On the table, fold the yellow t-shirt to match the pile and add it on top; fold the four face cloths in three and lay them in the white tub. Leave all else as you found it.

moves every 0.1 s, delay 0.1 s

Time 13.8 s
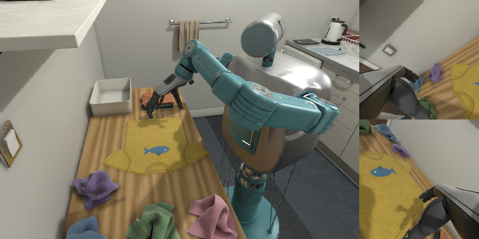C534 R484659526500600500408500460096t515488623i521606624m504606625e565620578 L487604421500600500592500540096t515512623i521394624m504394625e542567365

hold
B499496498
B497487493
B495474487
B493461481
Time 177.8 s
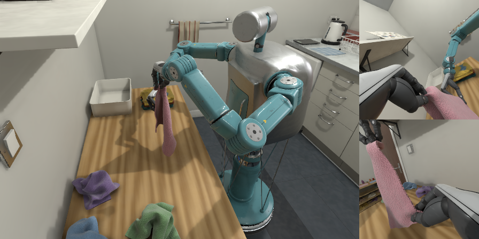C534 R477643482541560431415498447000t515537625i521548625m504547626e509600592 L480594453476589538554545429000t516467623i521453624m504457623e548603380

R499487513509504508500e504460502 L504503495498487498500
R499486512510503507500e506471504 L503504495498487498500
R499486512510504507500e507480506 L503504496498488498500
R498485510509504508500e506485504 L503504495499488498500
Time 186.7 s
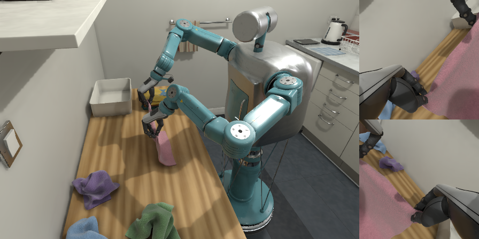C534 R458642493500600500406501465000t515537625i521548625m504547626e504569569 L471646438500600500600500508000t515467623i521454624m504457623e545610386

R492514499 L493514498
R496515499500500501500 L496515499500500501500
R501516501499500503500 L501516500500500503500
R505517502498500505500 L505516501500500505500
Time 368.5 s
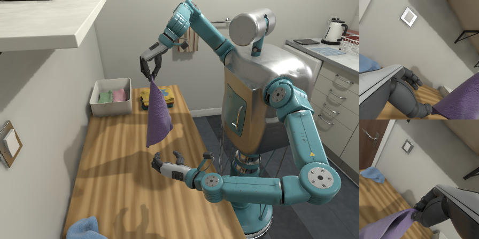C534 R471589458492600497406492468000t516540624i522550626m504544623e510543540 L488641402477518596597500524047t515484624i521422625m504422625e592620351

hold
hold
hold
hold
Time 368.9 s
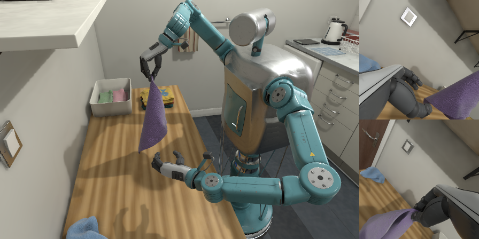C534 R471589458492600497406492468000t516540624i522550626m504544623e510543540 L488641402477518596597500524047t515484624i521422625m504422625e592620351

hold
hold
hold
hold
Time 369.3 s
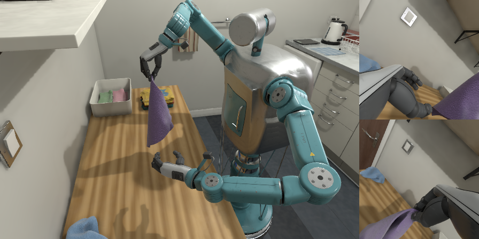C534 R471589458492600497406492468000t516540624i522550626m504544623e510543540 L488641402477518596597500524047t515484624i521422625m504422625e592620351

hold
hold
hold
hold
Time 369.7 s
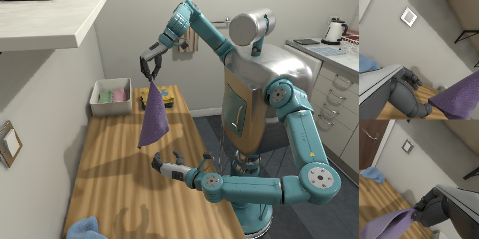C534 R471589458492600497406492468000t516540624i522550626m504544623e510543540 L488641402477518596597500524047t515484624i521422625m504422625e592620351

hold
hold
hold
hold
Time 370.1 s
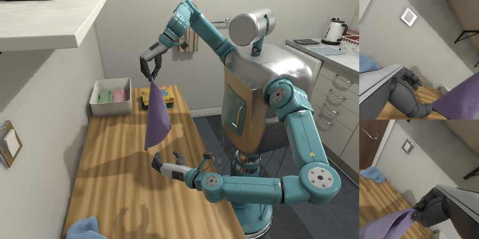C534 R471589458492600497406492468000t516540624i522550626m504544623e510543540 L488641402477518596597500524047t515484624i521422625m504422625e592620351

hold
hold
hold
hold
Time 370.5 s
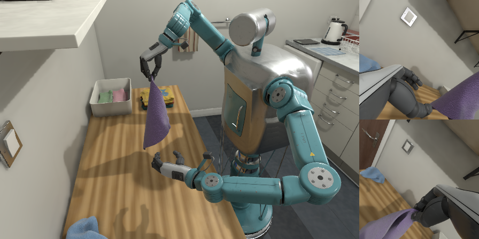C534 R471589458492600497406492468000t516540624i522550626m504544623e510543540 L488641402477518596597500524047t515484624i521422625m504422625e592620351

hold
hold
hold
hold
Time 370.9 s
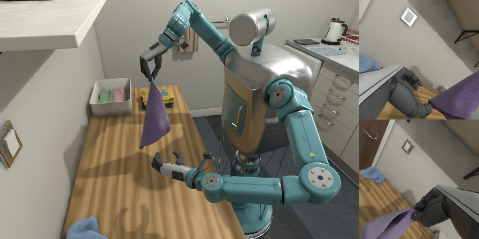C534 R471589458492600497406492468000t516540624i522550626m504544623e510543540 L488641402477518596597500524047t515484624i521422625m504422625e592620351

hold
hold
hold
hold
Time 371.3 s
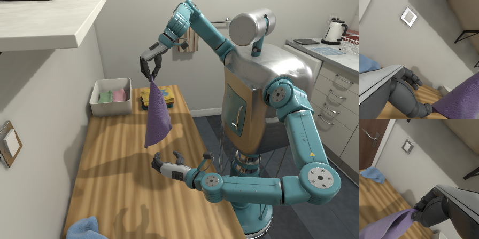C534 R471589458492600497406492468000t516540624i522550626m504544623e510543540 L488641402477518596597500524047t515484624i521422625m504422625e592620351

hold
hold
hold
hold
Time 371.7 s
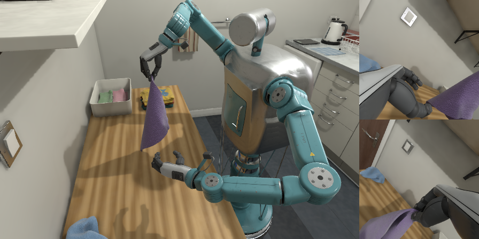C534 R471589458492600497406492468000t516540624i522550626m504544623e510543540 L488641402477518596597500524047t515484624i521422625m504422625e592620351

hold
hold
hold
hold
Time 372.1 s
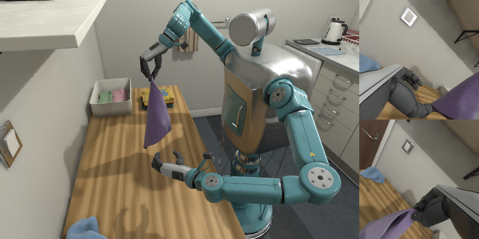C534 R471589458492600497406492468000t516540624i522550626m504544623e510543540 L488641402477518596597500524047t515484624i521422625m504422625e592620351

hold
hold
hold
hold
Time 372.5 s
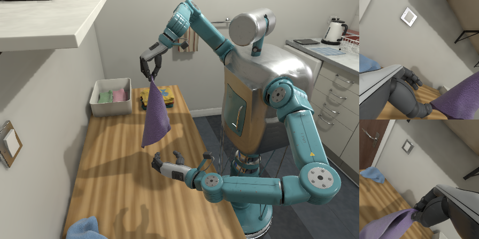C534 R471589458492600497406492468000t516540624i522550626m504544623e510543540 L488641402477518596597500524047t515484624i521422625m504422625e592620351

hold
hold
hold
hold
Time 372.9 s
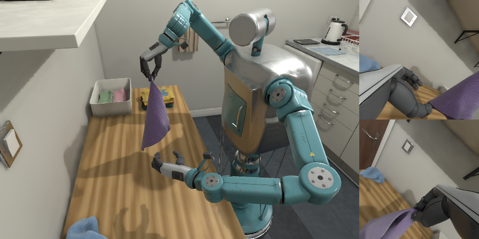C534 R471589458492600497406492468000t516540624i522550626m504544623e510543540 L488641402477518596597500524047t515484624i521422625m504422625e592620351

hold
hold
hold
hold
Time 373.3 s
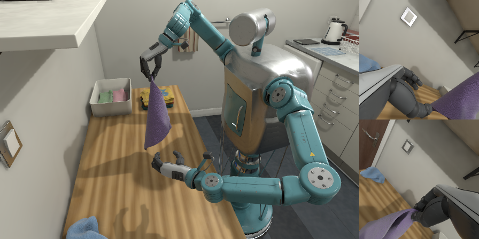C534 R471589458492600497406492468000t516540624i522550626m504544623e510543540 L488641402477518596597500524047t515484624i521422625m504422625e592620351

hold
hold
hold
hold
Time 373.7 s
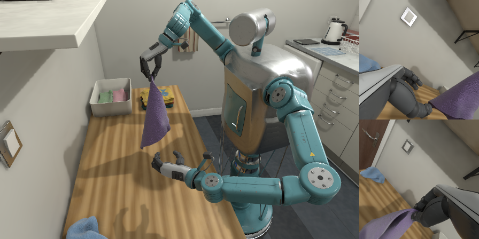C534 R471589458492600497406492468000t516540624i522550626m504544623e510543540 L488641402477518596597500524047t515484624i521422625m504422625e592620351

hold
hold
hold
hold
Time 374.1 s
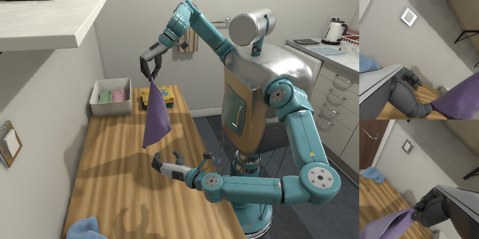C534 R471589458492600497406492468000t516540624i522550626m504544623e510543540 L488641402477518596597500524047t515484624i521422625m504422625e592620351

hold
hold
hold
hold
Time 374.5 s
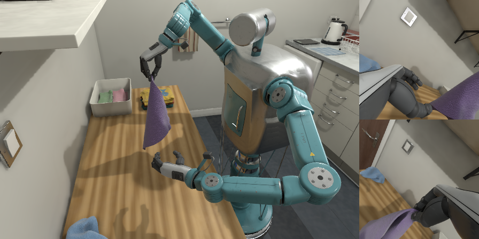C534 R471589458492600497406492468000t516540624i522550626m504544623e510543540 L488641402477518596597500524047t515484624i521422625m504422625e592620351

hold
hold
hold
hold
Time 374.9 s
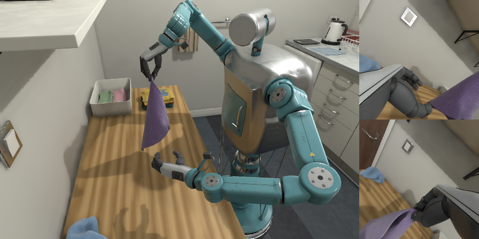C534 R471589458492600497406492468000t516540624i522550626m504544623e510543540 L488641402477518596597500524047t515484624i521422625m504422625e592620351

hold
hold
hold
hold
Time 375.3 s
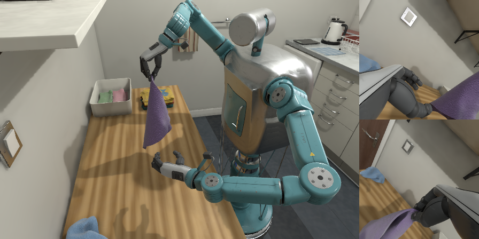C534 R471589458492600497406492468000t516540624i522550626m504544623e510543540 L488641402477518596597500524047t515484624i521422625m504422625e592620351

hold
hold
hold
hold
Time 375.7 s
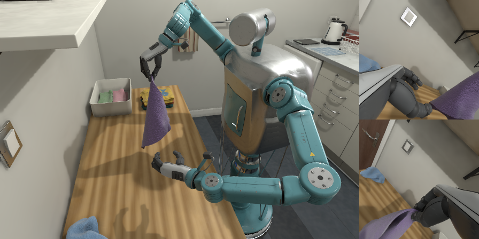C534 R471589458492600497406492468000t516540624i522550626m504544623e510543540 L488641402477518596597500524047t515484624i521422625m504422625e592620351

hold
hold
hold
hold
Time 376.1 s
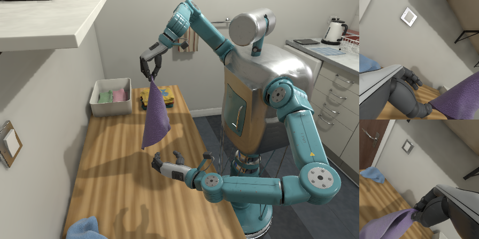C534 R471589458492600497406492468000t516540624i522550626m504544623e510543540 L488641402477518596597500524047t515484624i521422625m504422625e592620351

hold
hold
hold
hold
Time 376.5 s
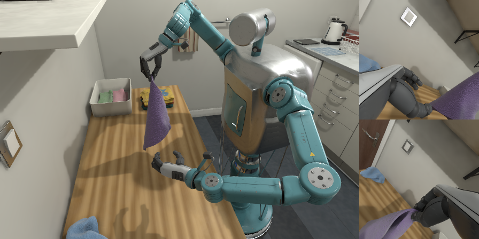C534 R471589458492600497406492468000t516540624i522550626m504544623e510543540 L488641402477518596597500524047t515484624i521422625m504422625e592620351

hold
hold
hold
hold
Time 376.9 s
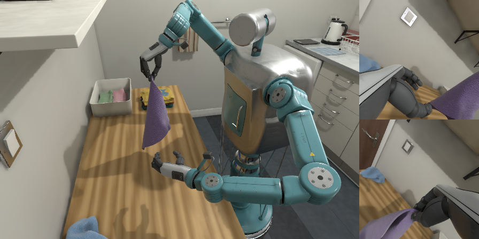C534 R471589458492600497406492468000t516540624i522550626m504544623e510543540 L488641402477518596597500524047t515484624i521422625m504422625e592620351

hold
hold
hold
hold
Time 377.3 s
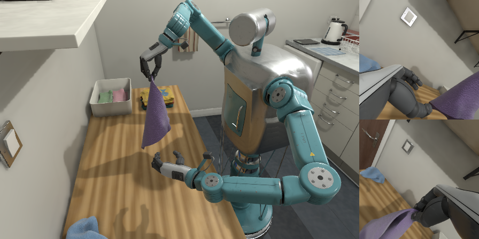C534 R471589458492600497406492468000t516540624i522550626m504544623e510543540 L488641402477518596597500524047t515484624i521422625m504422625e592620351

hold
hold
hold
hold
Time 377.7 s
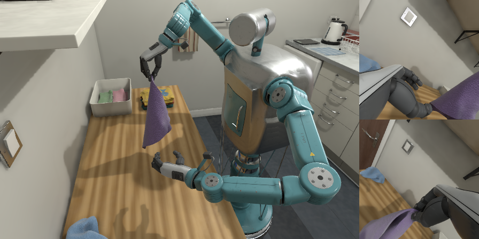C534 R471589458492600497406492468000t516540624i522550626m504544623e510543540 L488641402477518596597500524047t515484624i521422625m504422625e592620351

hold
hold
hold
hold
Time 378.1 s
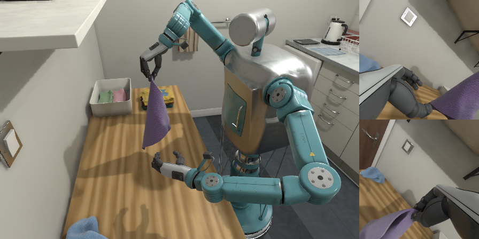C534 R471589458492600497406492468000t516540624i522550626m504544623e510543540 L488641402477518596597500524047t515484624i521422625m504422625e592620351

hold
hold
hold
hold
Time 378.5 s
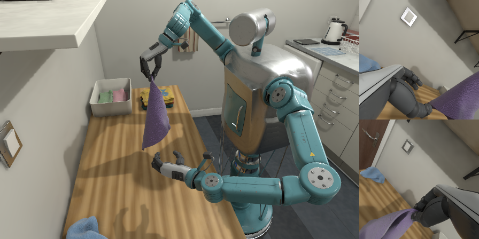C534 R471589458492600497406492468000t516540624i522550626m504544623e510543540 L488641402477518596597500524047t515484624i521422625m504422625e592620351

hold
hold
hold
hold
